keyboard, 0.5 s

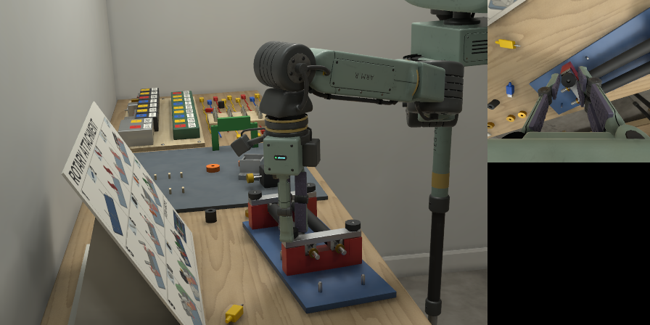R 52 393 966, 0 100 0, 29 0 96, 31. Base. Camera 483, -1 29 96, 100 5 0

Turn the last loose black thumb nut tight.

> q60
